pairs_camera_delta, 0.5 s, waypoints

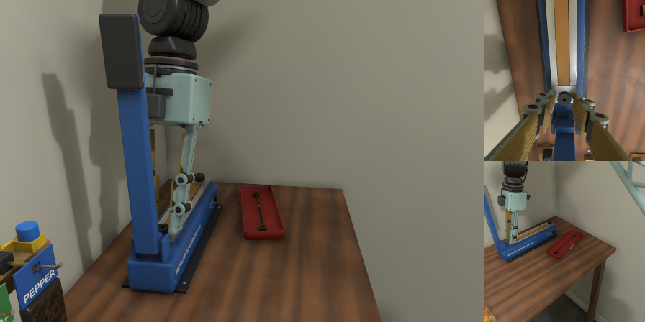R -135 96 638, -8 99 12, 95 11 -28, 35. Camera 400, 1 -95 -32

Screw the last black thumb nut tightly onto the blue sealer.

position x=-4 y=+2 z=+1 rotation rx=+0.3 ry=-49.0 rz=-16.9
